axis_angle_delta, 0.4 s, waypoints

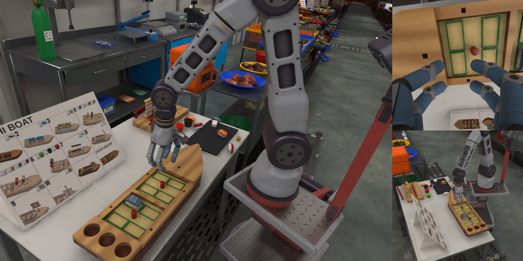R 527 -282 953, -1 0 -100, 97 24 -1, 38, tips 18 -27 146, 18 27 146, -18 27 146, -18 -27 146. Base. Camera 956 265 1507, -62 -59 -52, -73 68 10

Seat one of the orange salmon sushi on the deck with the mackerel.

position: -14.2 -3.5 0.3; rotation: -0.02 -0.06 -1.00 5.0; gripper: 3.8; thumb: 0.0 -0.1 0.0; index: 0.0 0.0 0.0; middle: 0.0 0.0 0.0; ring: 0.0 0.0 0.0
base: 0.0 0.0 0.0
